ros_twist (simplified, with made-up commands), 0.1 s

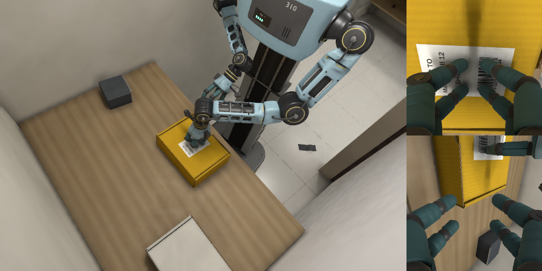R 260 -90 159, 74 -10 -67, 66 -10 74, 40, tips 18 -28 131, 19 28 131, -19 28 131, -19 -28 131. L 404 -19 99, 1 0 -100, -99 15 -1, 13, tips 19 14 131, 19 -15 131, -19 -15 131, -19 14 131. Base. Camera 902 279 1129, -45 -25 -86, -65 75 12

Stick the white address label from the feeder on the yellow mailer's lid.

right_twist: {linear: {x: 0.007, y: 0.000, z: -0.002}, angular: {x: 0.00, y: 0.00, z: 0.00}}
right_gripper: {position: 0.040}
right_thumb: {thumb_x: 0.000, thumb_y: 0.000, thumb_z: 0.000}
right_index: {index_x: 0.000, index_y: 0.000, index_z: 0.000}
right_middle: {middle_x: 0.000, middle_y: 0.000, middle_z: 0.000}
right_ring: {ring_x: 0.000, ring_y: 0.000, ring_z: 0.000}
left_twist: {linear: {x: -0.042, y: 0.012, z: 0.066}, angular: {x: 0.00, y: 0.00, z: 0.00}}
left_gripper: {position: 0.011}
left_thumb: {thumb_x: 0.000, thumb_y: 0.000, thumb_z: 0.000}
left_index: {index_x: 0.000, index_y: 0.000, index_z: 0.000}
left_middle: {middle_x: 0.000, middle_y: 0.000, middle_z: 0.000}
left_ring: {ring_x: 0.000, ring_y: 0.000, ring_z: 0.000}
cmd_vel: {linear: {x: 0.000, y: 0.000}, angular: {z: 0.00}}
